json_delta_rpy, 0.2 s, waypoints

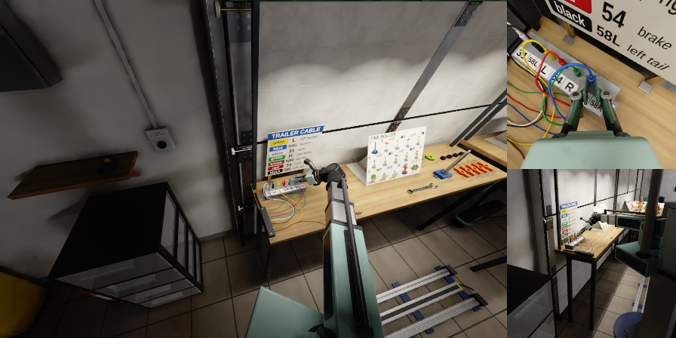R 723 191 79, 22 67 -71, 95 -31 0, 11. Base. Camera 31 199 807, 66 25 -71, 35 -93 0

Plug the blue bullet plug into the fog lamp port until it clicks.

{"arm": {"position": {"x": 0.0, "y": 0.0, "z": -7.0}, "grip": 0.06}, "base": {"forward": 0.1, "left": -0.2, "turn_left": 0.0}}
